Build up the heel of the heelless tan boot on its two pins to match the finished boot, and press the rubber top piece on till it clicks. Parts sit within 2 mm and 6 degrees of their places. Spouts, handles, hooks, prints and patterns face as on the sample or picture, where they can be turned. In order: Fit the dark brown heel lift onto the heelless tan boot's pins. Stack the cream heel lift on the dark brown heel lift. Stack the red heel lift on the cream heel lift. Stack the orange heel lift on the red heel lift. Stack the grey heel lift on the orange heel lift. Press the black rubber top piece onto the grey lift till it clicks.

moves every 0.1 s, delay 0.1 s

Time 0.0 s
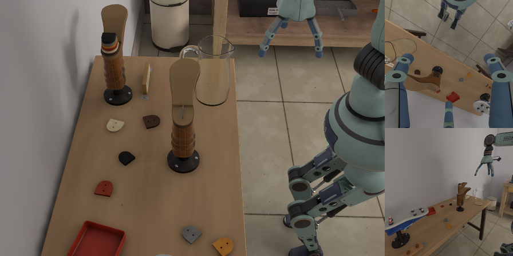C549 R563674473501600500499500400142t500418647i571541647m429541647e640628511

hold
B504500500
B513500500
B526500500
B539500500
B550500500
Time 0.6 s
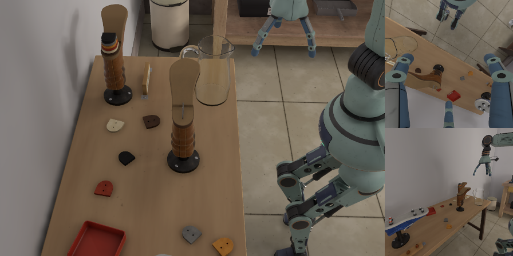C549 R556674473500600500499500400142t500418647i571541647m429541647e634628511

B557500500
B560500500
B561500500
B559500500
B554500500
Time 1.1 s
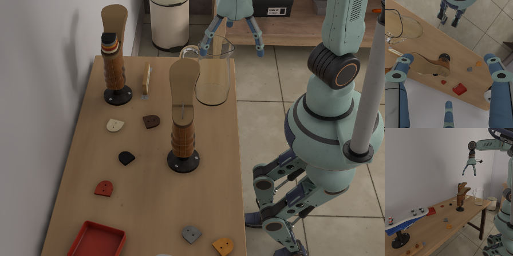C549 R523675473501600500499500400142t500418647i571541647m429541647e603628511

B547500500
B536500500
B523500500
B510500500
hold
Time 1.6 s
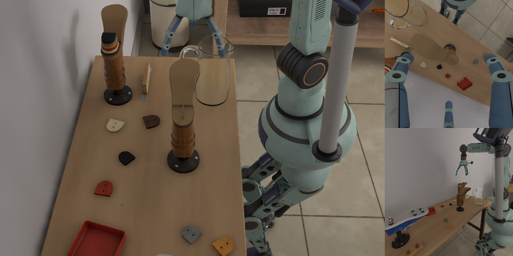C549 R502675474501600500499500400142t500418647i571541647m429541647e580628511

hold
hold
hold
hold
hold
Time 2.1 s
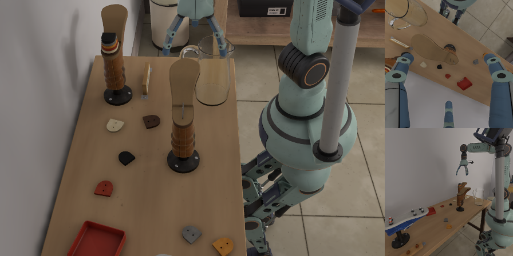C549 R503674474501600500499500400142t500418647i571541647m429541647e580628512

hold
R495504503t500509500i492495500m508495500
R489510506t500512500i490494500m510494500
R482518510t500511500i490495500m510495500
R476525513500501501500t500508499i491495499m509495499
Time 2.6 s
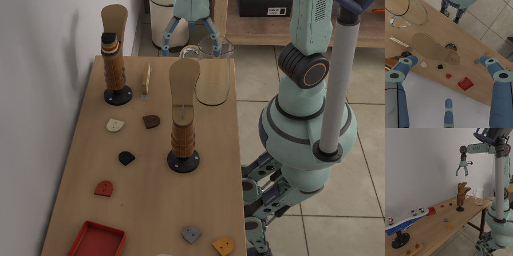C549 R500678475501600500499500400128t500428647i562536647m438536647e579628511

R470532517500502501500t500506500i491495500m509495500
R467538521t500505500i491494500m509494500
R467540523500502501500t500506500i490494500m510494500
R468541525500503501500t500507500i490494500m510494500
R469541526t500508500i490495500m510495500
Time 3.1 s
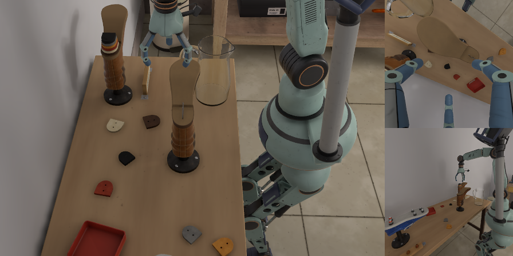C549 R483697486500600500496500400101t500438647i549528647m451528647e569629508

R470542526501502501500t500508500i490494500m510494500
R472542527501503501500t500508500i495498500m505498500
R474542528501503501500t500508500i496497500m504497500
R475544528500503501500t500509500i497498500m503498500
R476545527500503500500t500502500i499499500m501499500
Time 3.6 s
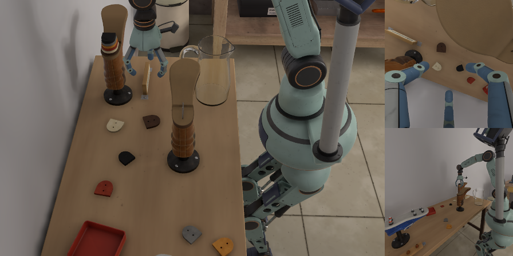C549 R468721501500600500491500400077t500450647i539523647m461522647e553634507

R478546527501503500500t500508499i488493497m512493497
R480547527501503501500t500505500i498499500m502499500
R484548525500503501500
R488550522500503501500
R494553518501502501500
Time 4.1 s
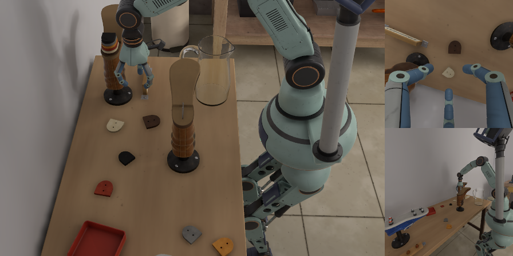C549 R457747516501600499485500401065t500458647i535520647m465520647e536643511

R502552512501502501500
R511546501
R519540491500502500500
R524531483
R524522479
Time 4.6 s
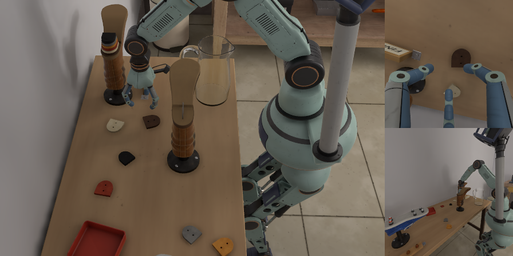C549 R462772517501600500482500402066t500458647i535520647m464520647e527651513

R518515483
R511511490500501500500
R505506496
hold
hold
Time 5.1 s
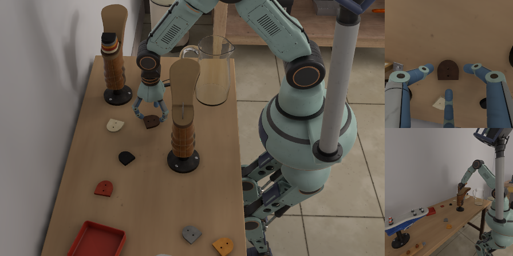C549 R469779511500600500481500402066t500458647i535520647m464520647e527650510

hold
R497501500500499500500
R495502500
R496504500500499500500
R499505500
R500505500
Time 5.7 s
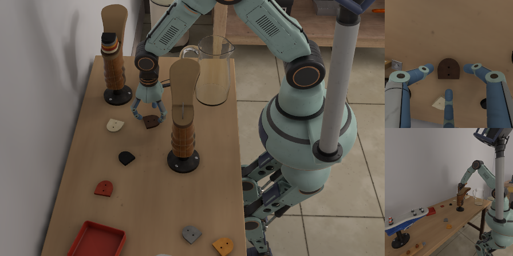C549 R468780511500600500482500402066t500458647i535520647m464520647e526651510

R500505500
R500506500
R500506500
R500506500
R500506500
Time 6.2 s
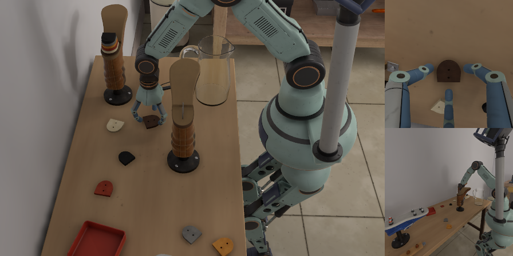C549 R468783511500600500482500402066t500458647i535520647m464520647e524653510

R500506500
R500505500
R500505500
R500505500
R500506500
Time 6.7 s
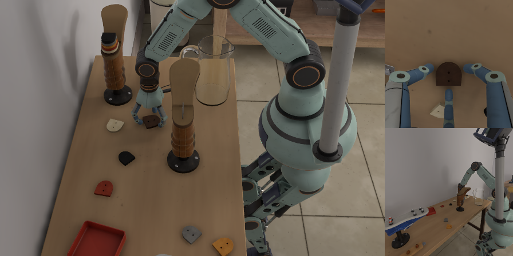C549 R468786511500600500482500402066t500458647i535520647m464520647e522655510

R500506500
R500506500
R500500500m499501500
hold
R500500500i501501500
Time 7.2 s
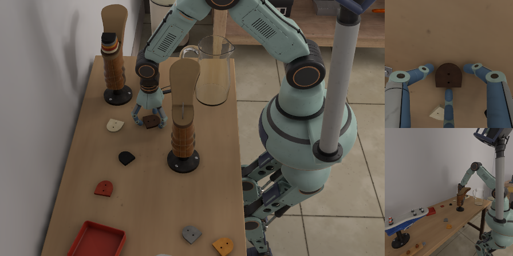C549 R468787511500600500482500402067t500458647i536521647m464521647e521655510

hold
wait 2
R501498500
R501496500
R500497500
hold
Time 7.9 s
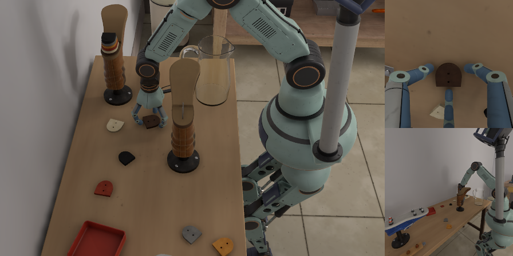C549 R468786511500600500482500402068t500458647i536521647m464521647e522655510

hold
hold
Rt500512500i490494500m510494500
hold
Rt500513500i490494500m511494500
Rt500502500i496497500m504498500
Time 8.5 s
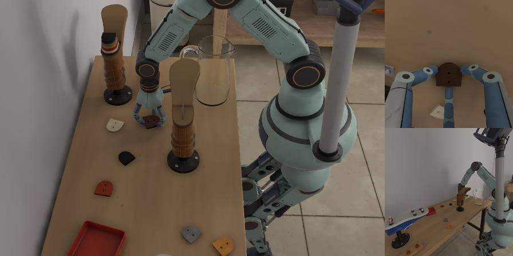C549 R468786511500600500482500402050t500468647i529517647m471517647e522655510

Rt500503498i496498498m504497498
Rt500505497i494496497m506496497
hold
R500500500t500506499i493496498m507496498
Rt500504500i494497499m507496499
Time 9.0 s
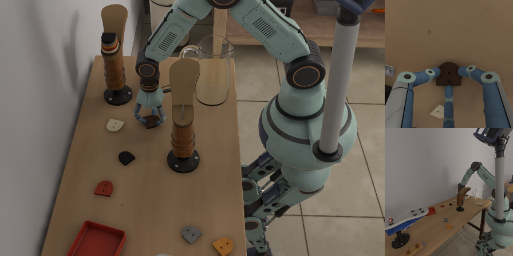C549 R468786511500600500482500402041t500473645i525514645m475514645e522655510

hold
Rt500504499m507497498
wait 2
R500500500t500503499m506497498
R500498500
R497493500i495498498m505497498
R492486500m505498498
R482478498t500502499
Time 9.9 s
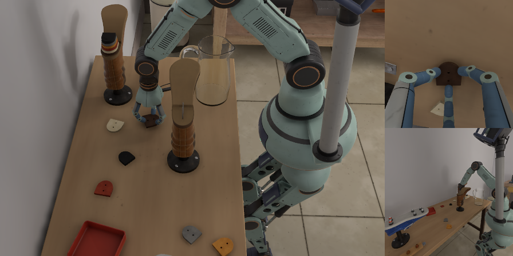C549 R467783511500600500482500402040t500473646i525514646m475514646e523654510

R472470494500501501500i496498499
R468461488500506500500
R470454482500513500500m504498499
R479451476499521500500
R489449472499528500500
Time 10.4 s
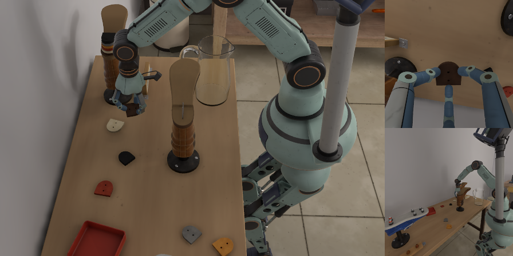C549 R452763504500600500468500405040t500473646i525514646m476514646e525652508

R500448469500534500500
R509450468500537500500
R517452468499540500500
R523454468499542500500
R529457470499542500500
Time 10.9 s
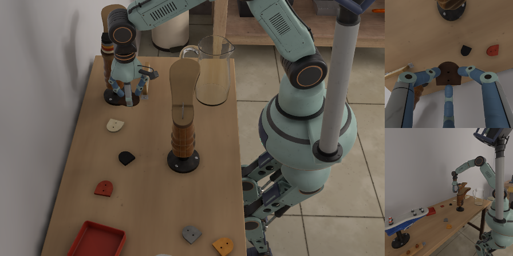C549 R456735487499600500415500447040t500473646i525514646m476514646e535644503

R534459471499543499500
R539462472499542499500
R543465472499540499500
R546471474499535499500
R548477476499531499500
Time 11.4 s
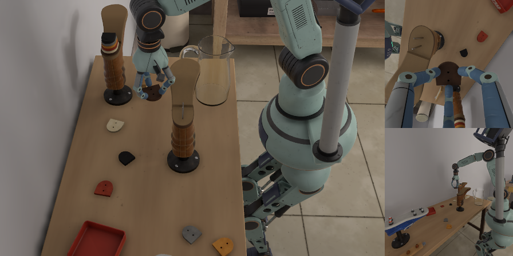C549 R476714471499600500402499522040t500473646i525514646m476514646e554634502

R544490481499523499500
R536502486499516499500
R523511492500510499500
R511514496500505499500
R503510498
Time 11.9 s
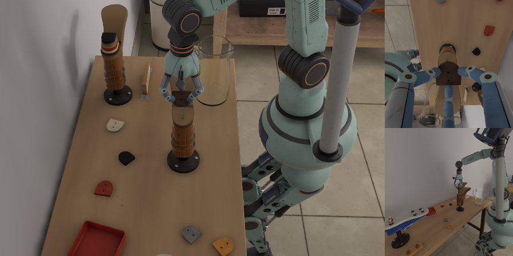C549 R495712463499600500415499553040t500473646i525514646m476514646e569629506

hold
hold
hold
R500501501500501500500t500504499i494497498m505497498
R499503503500502500500m506497498
R499504503500502500500
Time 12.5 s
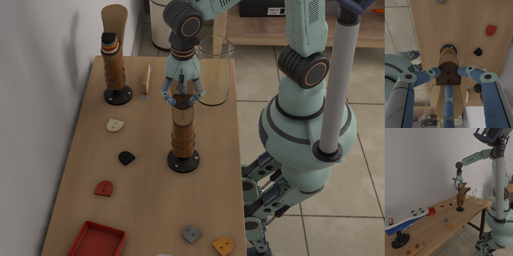C549 R496714463500600500416500554040t500473646i525514646m476514646e569629506

R500505501
R500506500
R500506500
R500505500
R500505500
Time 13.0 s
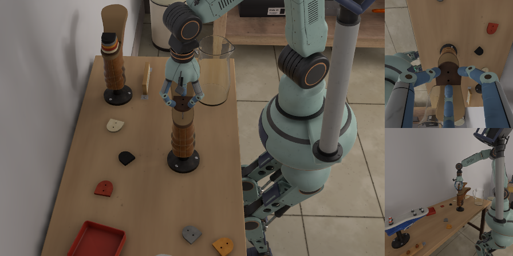C549 R496717464500600500417500555040t500473646i525514646m476514646e568630505

R500505500
R500505500
R500505500
R500505501
R500505501
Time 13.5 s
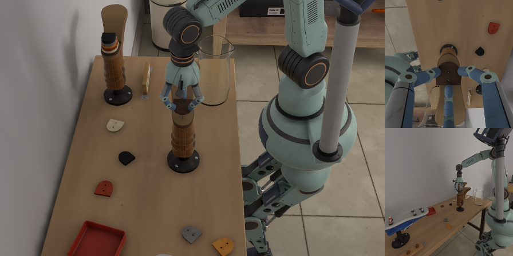C549 R496720464500600500417500555040t500473646i525514646m476514646e568630505

R500505500
R500506500
R500506500
R500505500
R500505500
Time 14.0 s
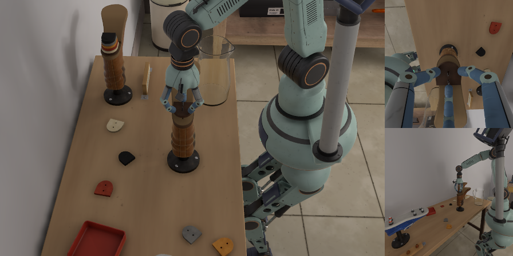C549 R496723464500600500417500555040t500472646i525514646m476514646e567630505

R500505500
R500506500
R500506500
R500505500
R500505500
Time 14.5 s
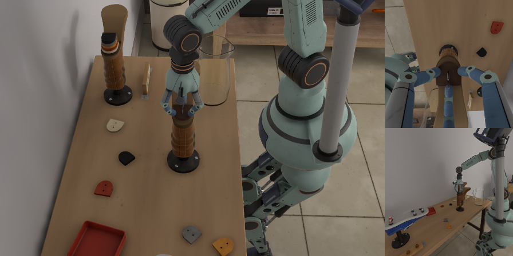C549 R496726464500600500417500555040t500472646i525514646m476514646e566630504

R500506500
R500505500
R499505500
R499505500
R500504500
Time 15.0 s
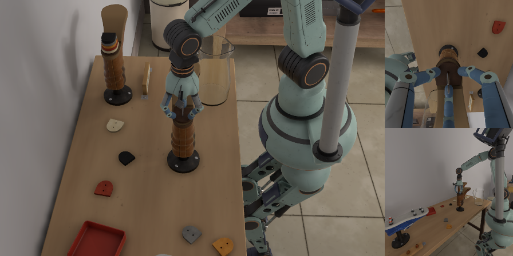C549 R495729464500600500417500555040t500472646i525514646m476514646e565631504

R500500500
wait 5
Rt500504499i495497498m504497498
Rt500497500i501501500m499501500
R500499500t500490501i508505501m492505501
Rt500487501i511506501m489507501
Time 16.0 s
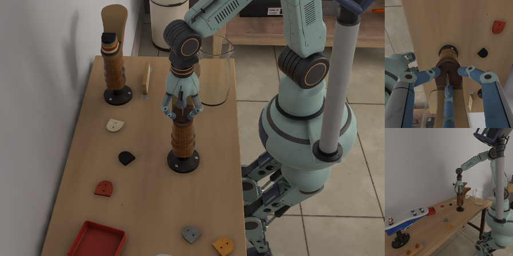C549 R495729464500600500417500555040t500472646i525514646m476514646e565631504

R500500500m490506501
hold
hold
hold
R500497500m497501500
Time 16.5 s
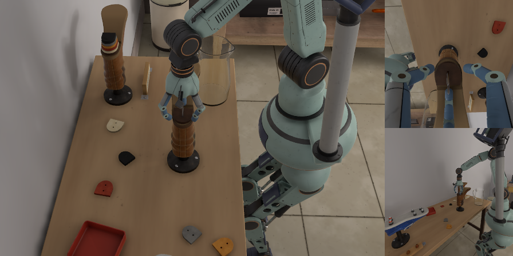C549 R495729464500600500417500555064t500459647i535520647m466520647e565631504

R500490500
R500481500
R500472501m500501500
R495468505m501500500
R486472511500501500500
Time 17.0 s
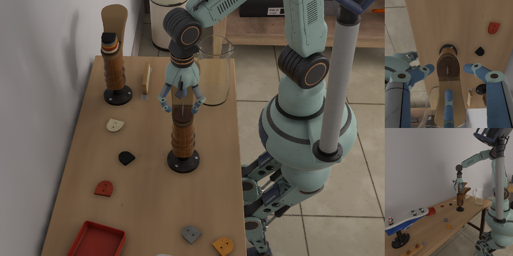C549 R495719464500600500417500555066t500459647i536520647m464521647e567630505

R477482518500502500500
R468494524500503500500
R462506528500503500500
R459519530501503500500
R458528530501504500500
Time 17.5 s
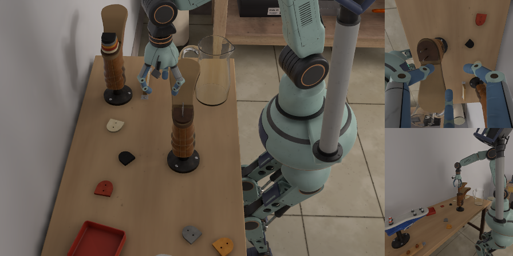C549 R479715476500600499419501559066t500459647i536520647m465521647e561631504

R460532527500505501500
R461535525500505501500
R462538524501505501500
R463541522501505501500
R465543520500505501500
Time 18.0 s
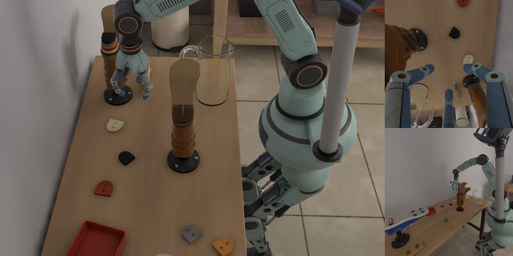C549 R458733491501600500425501566066t500459647i536520647m465521647e541640504

R467545519500505501500
R469548518501504501500
R472549516501504501500
R476551514500504501500
R481550512500503501500
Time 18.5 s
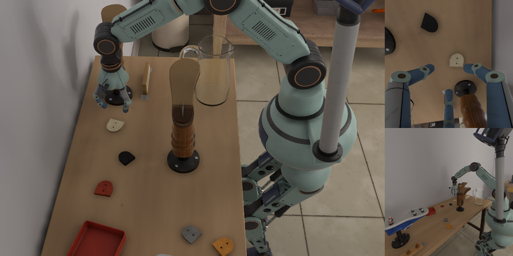C549 R441759501501600500431500572066t500459647i536520647m465521647e520656506

R486546509500502501500
R492538505500502501500
R496526503
R499515501
R500507500
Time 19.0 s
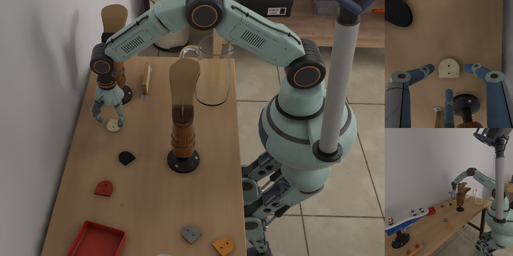C549 R435779505500600500433500575066t500459647i536520647m465521647e510670508

hold
hold
hold
R500504500
R500508500500499500500
R500511500
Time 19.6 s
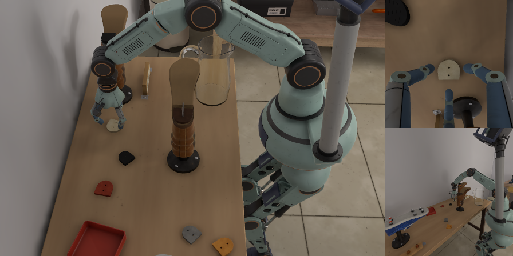C549 R435781505500600500433500574066t500459647i536520647m465521647e509671508

R500511500
R500509500
R500506500
hold
hold
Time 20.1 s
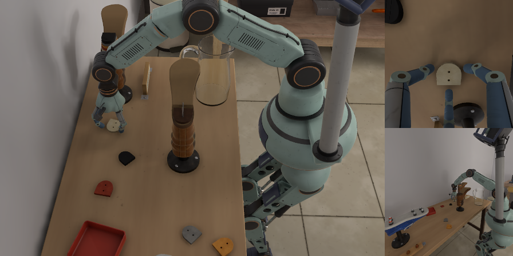C549 R435786505500600500433500574066t500459647i536520647m465521647e507673507

hold
Rt500512500i489494500m510494500
R500501500
Rt500513500i489494500m510494500
Ri495497500m509494500
Rt500502499i498499499m501499499
Rt500506498i493496498m506496498
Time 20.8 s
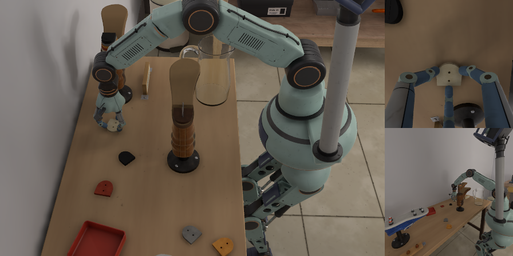C549 R435786505500600500433500574044t500471648i527515647m474515647e507674507

Rt500510497i489494496m510494496
hold
hold
R500501500
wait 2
R500500500
R500498500t500505498i492495497m507496497
R501492499
